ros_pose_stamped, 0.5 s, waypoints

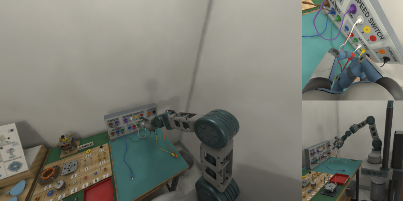R 571 -77 192, 69 12 -71, 17 -98 0, 7, tips 0 -17 157, -23 0 94, 0 8 157, 17 0 122. Base. Camera 22 126 763, 79 -35 -51, -41 -91 0
pose: {position: {x: 0.5705, y: -0.0766, z: 0.1917}, orientation: {x: -0.922, y: -0.080, z: -0.377, w: 0.035}}
gripper: {position: 0.0067}
thumb: {thumb_x: 0.0000, thumb_y: -0.0172, thumb_z: 0.1572}
index: {index_x: -0.0228, index_y: 0.0000, index_z: 0.0938}
middle: {middle_x: 0.0000, middle_y: 0.0085, middle_z: 0.1566}
ring: {ring_x: 0.0172, ring_y: 0.0000, ring_z: 0.1221}
base: {forward: 0.0000, left: 0.0000, turn_left: 0.000}

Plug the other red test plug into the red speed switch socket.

pose: {position: {x: 0.6517, y: -0.0935, z: 0.1972}, orientation: {x: -0.922, y: -0.036, z: -0.384, w: 0.014}}
gripper: {position: 0.0000}
thumb: {thumb_x: 0.0000, thumb_y: -0.0078, thumb_z: 0.1529}
index: {index_x: -0.0237, index_y: 0.0000, index_z: 0.0985}
middle: {middle_x: 0.0000, middle_y: -0.0046, middle_z: 0.1487}
ring: {ring_x: 0.0242, ring_y: 0.0000, ring_z: 0.1082}
base: {forward: 0.0000, left: 0.0000, turn_left: 0.001}
